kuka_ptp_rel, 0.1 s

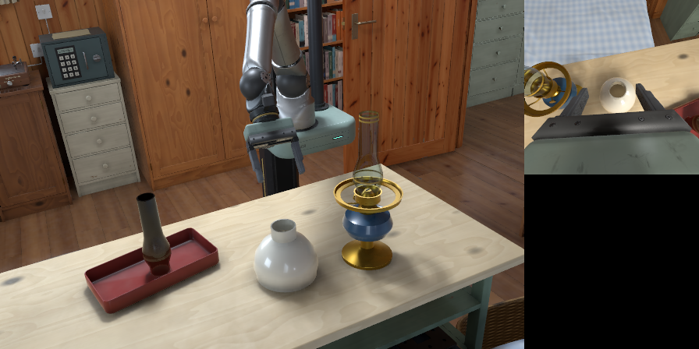R joints 43 31 11 91 33 25 124, 641 -330 1052, 66 -7 -74, -10 -100 0, 88. Torso joints 515. Base. Camera 1594 -742 1567, -84 32 -45, 39 92 -8

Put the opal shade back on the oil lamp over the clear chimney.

PTP_REL {A1 2.52, A2 2.04, A3 3.06, A4 0.89, A5 -0.36, A6 -2.72, A7 -1.35}
SET_torso({t1 1.2})
